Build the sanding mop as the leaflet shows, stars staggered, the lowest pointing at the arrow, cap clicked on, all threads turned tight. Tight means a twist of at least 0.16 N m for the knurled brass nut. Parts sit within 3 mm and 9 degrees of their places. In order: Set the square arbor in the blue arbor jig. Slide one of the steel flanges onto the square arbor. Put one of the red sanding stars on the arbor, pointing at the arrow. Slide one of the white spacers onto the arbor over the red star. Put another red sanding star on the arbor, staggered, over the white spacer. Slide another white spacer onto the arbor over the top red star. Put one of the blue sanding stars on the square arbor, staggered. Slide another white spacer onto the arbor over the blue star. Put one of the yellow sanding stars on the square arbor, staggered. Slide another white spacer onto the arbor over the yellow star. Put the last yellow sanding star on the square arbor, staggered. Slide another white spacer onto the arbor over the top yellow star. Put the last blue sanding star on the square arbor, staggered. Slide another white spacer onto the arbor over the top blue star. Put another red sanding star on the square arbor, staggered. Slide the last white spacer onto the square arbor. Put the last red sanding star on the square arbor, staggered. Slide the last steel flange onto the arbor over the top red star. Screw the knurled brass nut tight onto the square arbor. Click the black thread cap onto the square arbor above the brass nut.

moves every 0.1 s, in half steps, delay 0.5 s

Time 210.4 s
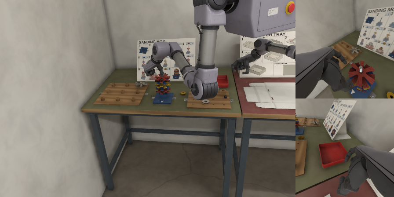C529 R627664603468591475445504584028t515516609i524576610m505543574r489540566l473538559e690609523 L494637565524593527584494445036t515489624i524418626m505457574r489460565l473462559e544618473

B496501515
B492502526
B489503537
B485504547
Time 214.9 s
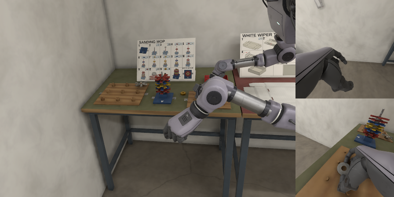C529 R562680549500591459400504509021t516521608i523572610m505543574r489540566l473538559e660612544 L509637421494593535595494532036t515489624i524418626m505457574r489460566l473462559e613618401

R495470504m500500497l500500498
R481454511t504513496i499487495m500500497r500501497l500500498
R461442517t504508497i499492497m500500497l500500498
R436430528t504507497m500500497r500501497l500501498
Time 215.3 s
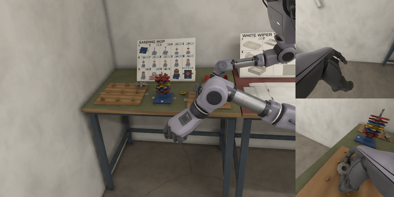C529 R562680549500591459401504509020t514522608i523571609m505543571r489540563l473538557e660612544 L509637421494593535595494532036t515489624i524418626m505457574r489460566l473462559e613618401

R419422535m500500497l500501498
R408416540t502507498m500501498r500501498l500501498
R408416540
R409414542
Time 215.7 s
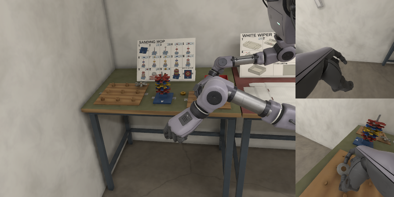C529 R560674551500591459401504509018t514524609i523570609m505543567r488541559l473538554e661612546 L510637421494593535595494532036t515489624i524418626m505457574r489460566l473462559e613618401

R409418542m500501499r500501499l500501499
R405420541
R402428540
R398434542t501509497
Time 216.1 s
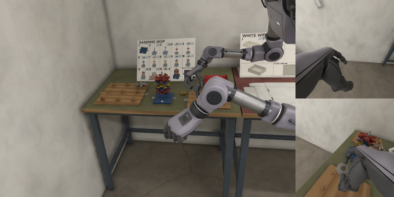C529 R544658558500591459400504509019t516523608i523570609m505544564r488542556l473539552e649613554 L509637421494593535595494532036t515489624i524418626m505457574r489460566l473462559e613618401

R401446543
R418462538t501511497i499490496
R439480526t502513496i499488495
R463506516t503514495i499486494
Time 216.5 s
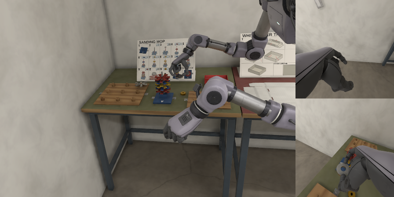C529 R525641566500591459400504509020t516523608i523570609m505545563r488543555l472540551e629612562 L510637421494593535595494532036t515489624i524418626m505457574r489460566l473462559e613618401

R480522509t503516494i499484493
R493520503t504518493i499483491
R498508501t503514495i499487494l500501500
Rt503508497i499491496m500500499l500501499
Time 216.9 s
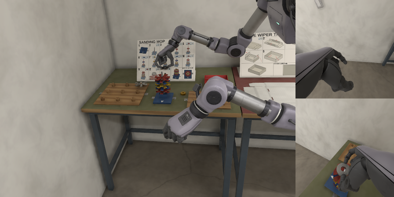C529 R506631574500591459400504509020t515523608i523570609m505545563r488543555l472540551e606607564 L509636421494593535595495532036t515489624i524418626m505457574r489460566l473462559e613618402

Rt503507498i500492497
hold
R502506499l500500501
R503514501
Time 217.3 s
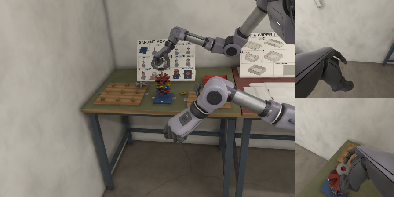C529 R502634576500591459400504509020t514523608i523570610m505545563r488543555l472540551e600605563 L510637421494593535595494532036t515489624i524418626m505457574r489460566l473462559e613618401

R503522501
R503528501
R500536500
R500540500
